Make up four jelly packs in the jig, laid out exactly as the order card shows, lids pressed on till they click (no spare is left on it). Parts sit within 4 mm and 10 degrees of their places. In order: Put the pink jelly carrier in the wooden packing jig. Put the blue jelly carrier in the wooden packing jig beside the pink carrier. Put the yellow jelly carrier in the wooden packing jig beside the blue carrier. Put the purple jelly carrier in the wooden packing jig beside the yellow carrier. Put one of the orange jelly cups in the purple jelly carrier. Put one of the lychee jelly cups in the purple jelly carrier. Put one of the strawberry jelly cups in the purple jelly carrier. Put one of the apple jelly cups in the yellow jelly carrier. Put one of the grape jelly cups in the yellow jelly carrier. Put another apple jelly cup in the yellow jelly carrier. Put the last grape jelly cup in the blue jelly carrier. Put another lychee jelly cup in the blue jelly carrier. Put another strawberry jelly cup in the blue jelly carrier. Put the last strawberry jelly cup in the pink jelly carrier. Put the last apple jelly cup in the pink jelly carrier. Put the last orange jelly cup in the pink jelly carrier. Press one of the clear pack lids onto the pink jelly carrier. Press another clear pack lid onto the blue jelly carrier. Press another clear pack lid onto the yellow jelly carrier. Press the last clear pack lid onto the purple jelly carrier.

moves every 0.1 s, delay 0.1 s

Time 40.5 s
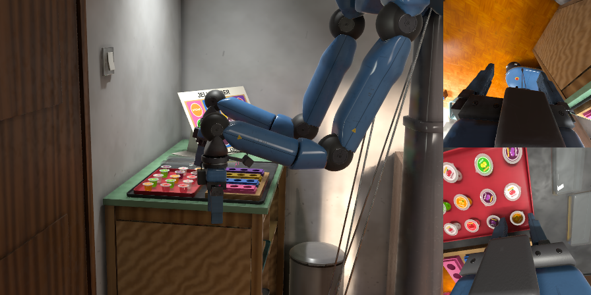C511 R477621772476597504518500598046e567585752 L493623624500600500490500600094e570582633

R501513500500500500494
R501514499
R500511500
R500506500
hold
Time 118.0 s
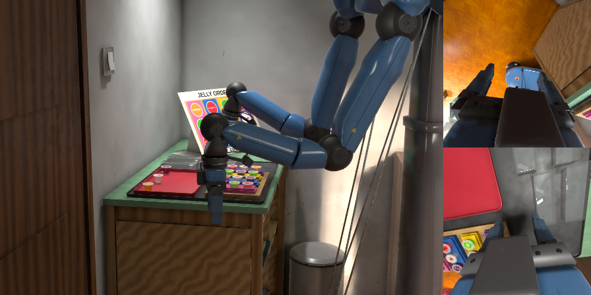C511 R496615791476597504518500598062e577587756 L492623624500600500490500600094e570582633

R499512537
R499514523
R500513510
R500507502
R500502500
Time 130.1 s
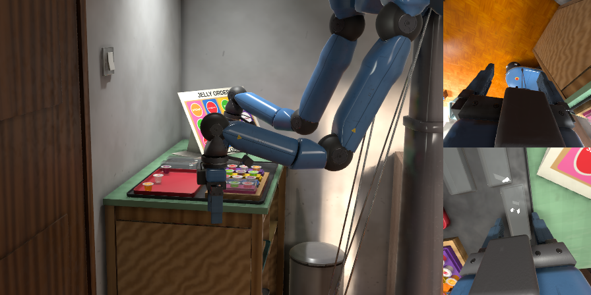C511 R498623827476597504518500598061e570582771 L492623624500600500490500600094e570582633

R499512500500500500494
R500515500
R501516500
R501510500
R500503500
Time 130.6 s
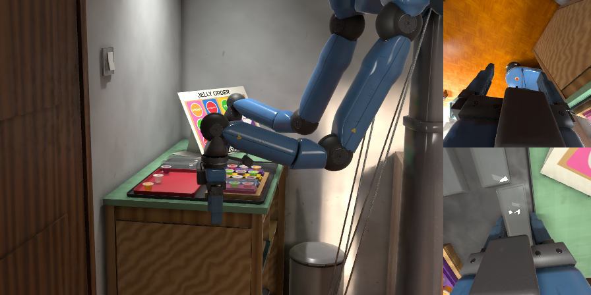C511 R497631827476597504518500598055e570582771 L492623624500600500490500600094e570582633

hold
R500500500500500500460
R500500500500500500460
R500499500500500500490
R500499500500500500490
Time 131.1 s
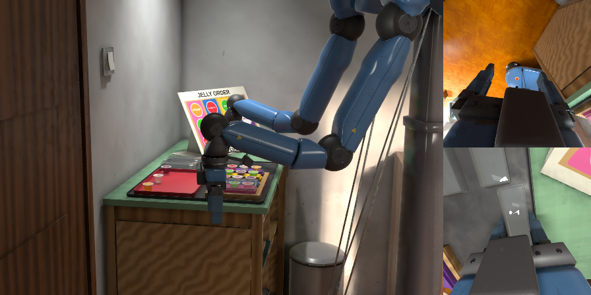C511 R497631827476597504518500598047e570582770 L492623624500600500490500600094e570582633

R500500500500500500490
R501500500500500500490
hold
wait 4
R500483500
R500467497
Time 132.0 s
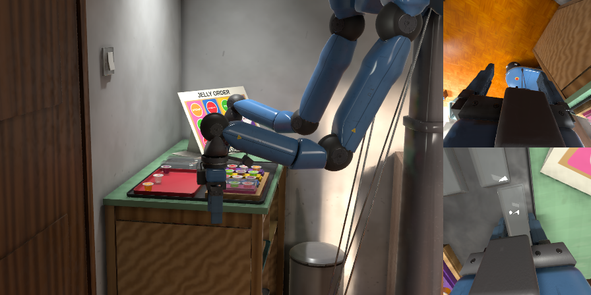C511 R497630827477597504518500598047e570582770 L492623624500600500490500600094e570582633

R502465484
R504471470
R506482458
R507493451
R507499448
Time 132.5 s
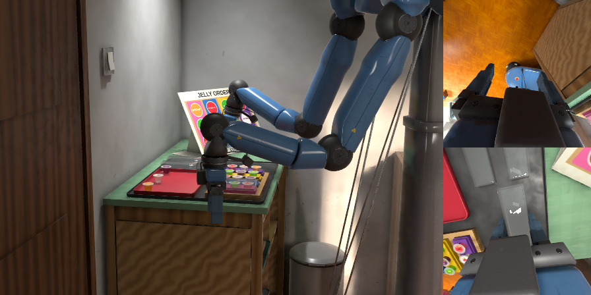C511 R499615812476597505518500598047e572584765 L492623624500600500490500600094e570582633

R507501448
R507501449
R508501449
R508500448
R507500448
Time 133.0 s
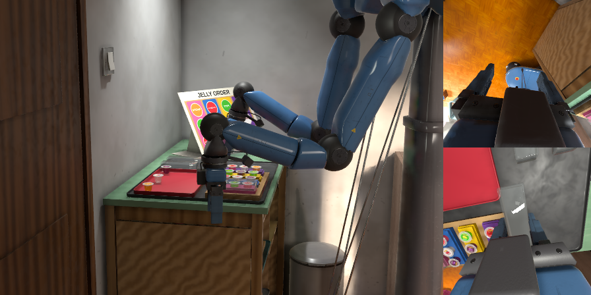C511 R503615783476597505518499598047e583589752 L492623624500600500490500600094e570582633

R507500449
R507501449
R507501449
R507500448
R507500448
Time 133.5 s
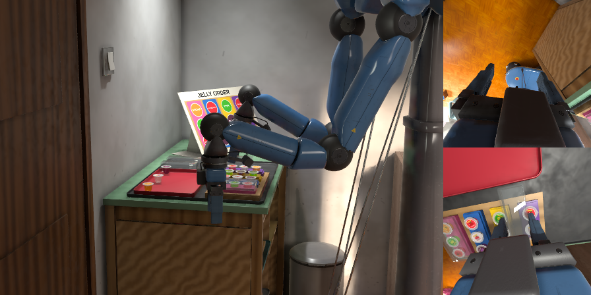C511 R507615755476597505518499598047e593590746 L492623624500600500490500600094e570582633

R507501449
R507502453
R506503458
R504504470
R502505482
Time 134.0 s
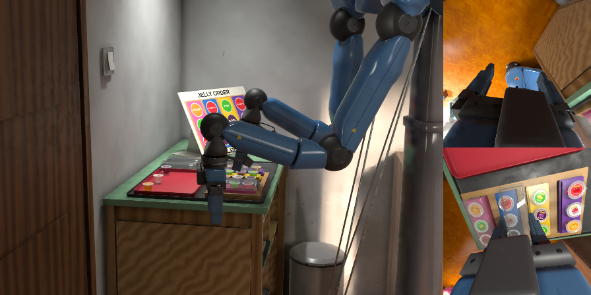C511 R510616729476597505518499598047e595590745 L492623624500600500490500600094e570582633

R500504491
hold
hold
hold
hold
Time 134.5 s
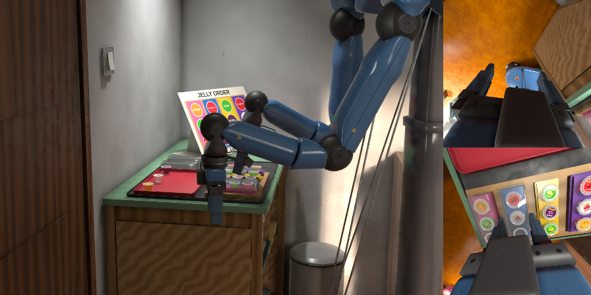C511 R510617726476597504518500598050e595590744 L492623624500600500490500600094e570582633

R500505500
R500510500
R500510500
R500509500
R501507500
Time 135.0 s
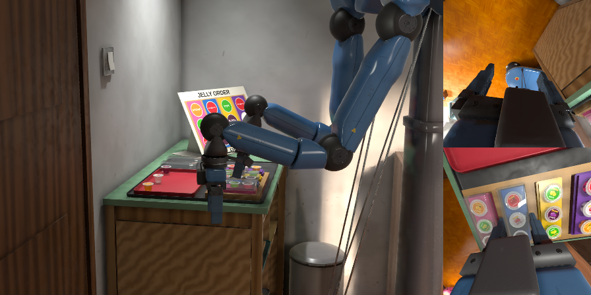C511 R510621726476597504518500598051e596590745 L492623624500600500490500600094e570582633

R501506500
R500508500
R500509500
R501509500
hold
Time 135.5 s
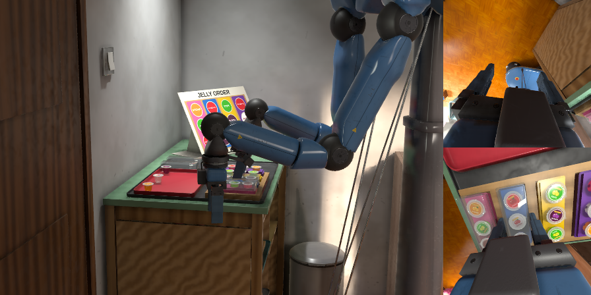C511 R510623726476597504518500598051e597590745 L493623624500600500490500600094e570582633

hold
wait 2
R501504500
R501500500
R500498500
R500496500500500500500
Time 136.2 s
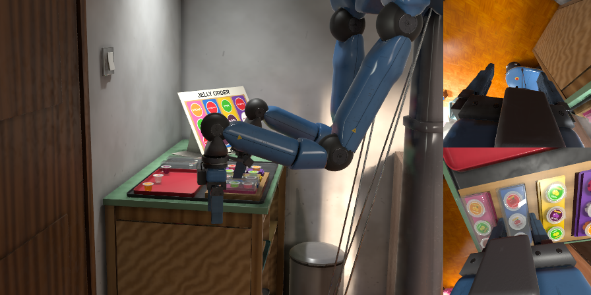C511 R510623726476597504518500598051e597591745 L492623624500600500490500600094e570582633

hold
hold
hold
hold
hold
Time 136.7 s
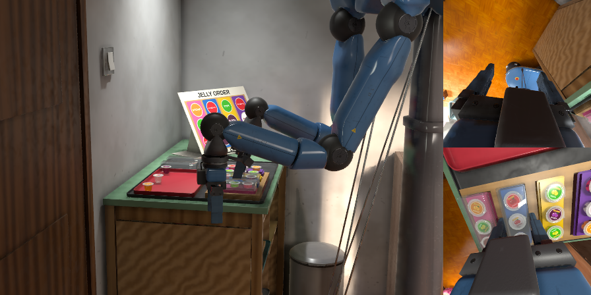C511 R510622726476597504518500598051e597590745 L492623624500600500490500600094e570582633

R500501500
R500502500500500500510
hold
hold
hold
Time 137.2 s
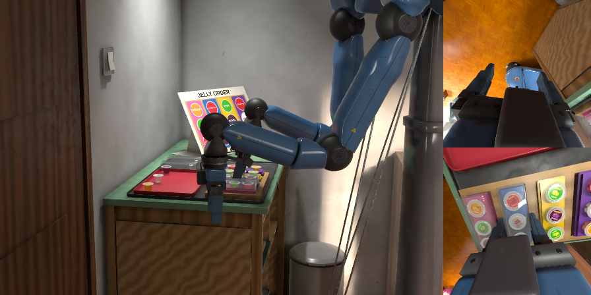C511 R510623726476597504518500598051e597590745 L492623624500600500490500600094e570582633

hold
hold
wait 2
R501489500
R499478503
R488477518
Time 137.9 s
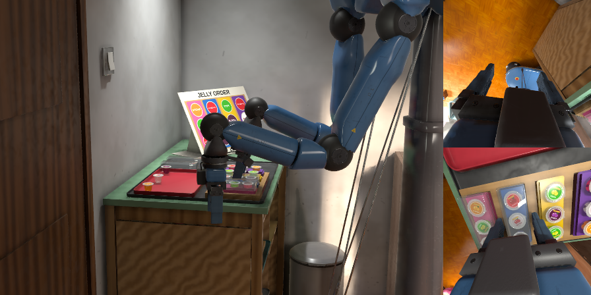C511 R510621726476597504518500598061e597590745 L492623624500600500490500600094e570582633

R477483534
R471491542
R470498545
R470500546
R470500546
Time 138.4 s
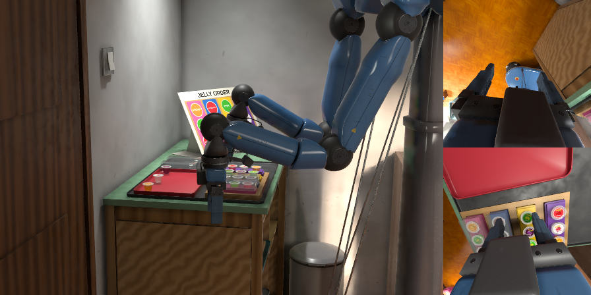C511 R498614744476597504518500598061e585590745 L492623624500600500490500600094e570582633

R469499546
R469499546
R469500546
R469500546
R469500546
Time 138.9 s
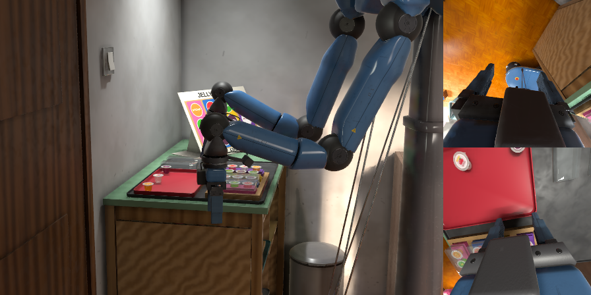C511 R482614770477597504518500598061e568585751 L492623624500600500490500600094e570582633

R470500546
R470500546
R470501545
R472508540501499501500
R477516533
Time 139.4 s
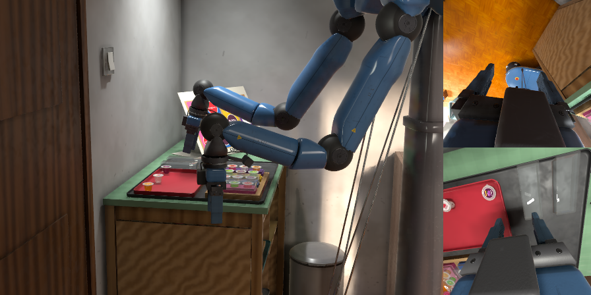C511 R465614795477597504518500598061e551575764 L492623624500600500490500600094e570582633

R486519521
R493516509
R498509502
hold
hold
